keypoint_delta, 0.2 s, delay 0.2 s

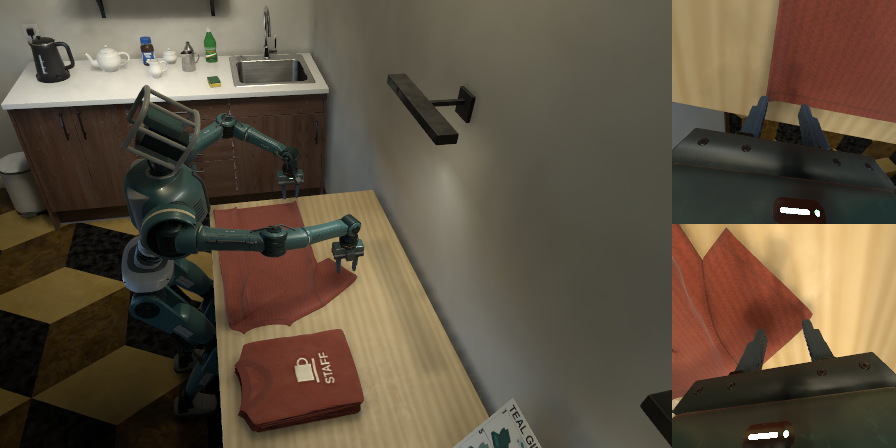R 102 1262 1312, 0 100 0, 97 0 24, 50. L -140 1264 1769, 0 100 -1, -97 0 -24, 43. Base. Camera 1318, 3 62 78, 100 -5 0

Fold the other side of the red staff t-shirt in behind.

R504505503507501502498499500 L504505498497500498505499500 B500500500
